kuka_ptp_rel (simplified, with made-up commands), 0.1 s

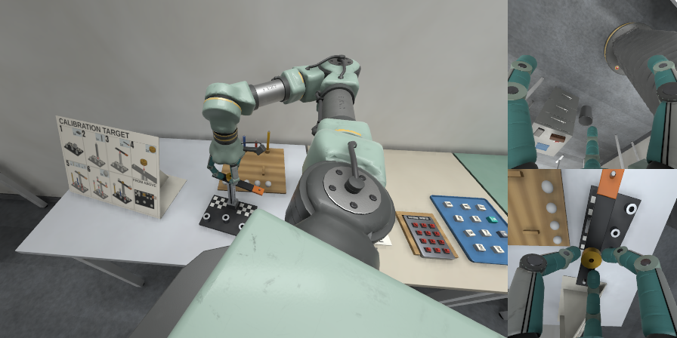R joints 95 80 -97 137 -125 104 116, 324 -352 193, 4 1 -100, 3 100 1, 32, tips 0 -26 147, 19 12 146, -20 14 146. L joints 124 56 -87 117 -111 138 -76, 360 274 430, 0 0 -100, 0 -100 0, 142, tips 0 82 147, 71 -41 147, -71 -41 147. Torso joints 413. Base. Head -59 48. Camera 65 -68 646, 34 -57 -75, -86 -52 0

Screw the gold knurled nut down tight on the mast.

R: PTP_REL {A1 0.34, A2 0.06, A3 -0.19, A4 0.02, A5 0.11, A6 -0.02, A7 -11.63}
R: GRIP(33.8)
